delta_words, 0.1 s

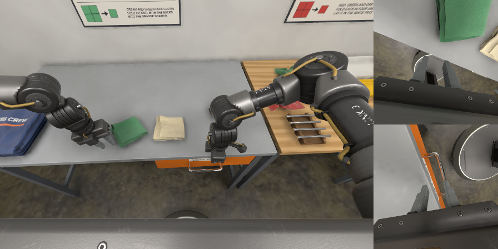R 117 633 284, 0 100 5, -3 5 -100, 32. L -320 560 305, 16 99 5, 94 -17 29, 33. Base. Head 0 54. Camera 1488, 0 81 58, 100 0 0

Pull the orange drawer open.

R right 5 down 6 near 21 tipaway 4 ccw 2 tipleft 3 open 4 L right 0 B500500500 E500500
